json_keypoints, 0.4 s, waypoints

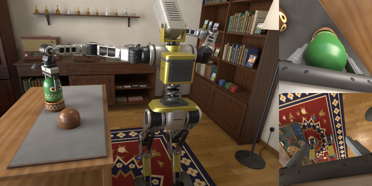R 383 -127 252, 0 0 -100, 0 -100 0, 110. L 24 701 145, 0 0 -100, 79 61 0, 93. Camera -1054 415 519, 91 -19 -36, -19 -98 3
{"right": {"points": [382.7, -127.0, 371.7, 382.6, -62.0, 251.7, 382.7, -192.0, 251.7]}, "left": {"points": [24.0, 700.7, 265.0, 68.9, 735.3, 145.1, -20.6, 666.5, 144.9]}}

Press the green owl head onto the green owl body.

{"right": {"points": [382.7, -127.4, 371.7, 382.6, -62.4, 251.8, 382.7, -192.4, 251.7]}, "left": {"points": [22.7, 699.7, 259.3, 62.7, 730.8, 139.4, -17.3, 669.3, 139.3]}}
